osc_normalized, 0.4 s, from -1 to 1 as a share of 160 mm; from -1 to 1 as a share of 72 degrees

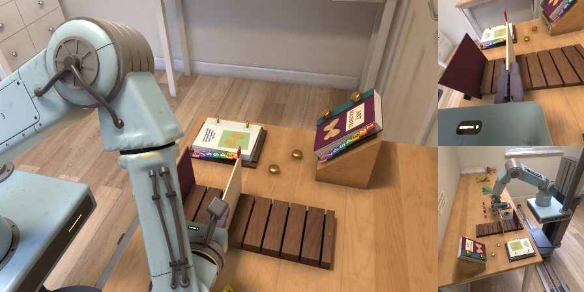R 516 152 111, 0 99 -17, 100 0 0, 2. Base. Camera 653 -213 611, -26 70 -66, 95 29 -6

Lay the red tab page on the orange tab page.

[0.001, 0.002, 0.434, 0.000, 0.000, 0.000, 1.00, 0.000, 0.000, 0.000]
